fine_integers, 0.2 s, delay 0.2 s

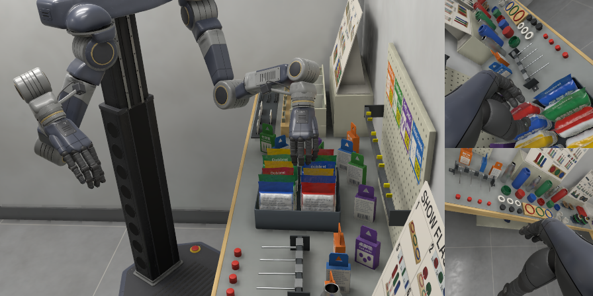R 291 -446 1108, 0 -1 -100, 100 0 0, 96, tips 15 -12 123, 21 106 124, 4 106 125, -13 107 122, -28 104 102. L 582 29 1008, -3 5 -100, -53 85 5, 25, tips 15 -27 124, 21 -67 125, 4 -67 125, -12 -67 122, -28 -69 109. Base. Camera 1258 -972 1708, -61 63 -48, 75 65 -9
29101,-44641,110782,22175,22183,-72,9600,1496,-1206,12305,2111,10566,12423,396,10633,12532,-1254,10669,12162,-2814,10436,10223,58153,2885,100764,8592,-30034,-810,2515,1517,-2680,12425,2119,-6684,12497,405,-6707,12502,-1248,-6729,12173,-2798,-6933,10944,0,0,0

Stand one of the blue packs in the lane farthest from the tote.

29083,-44611,110796,22170,22179,-78,9600,1492,-1200,12307,2113,10562,12425,393,10631,12533,-1256,10666,12164,-2816,10434,10224,58514,2091,100692,7935,-30217,-836,2539,1529,-2648,12431,2117,-6702,12501,407,-6724,12508,-1250,-6771,12176,-2789,-6919,10943,-4,-3,4
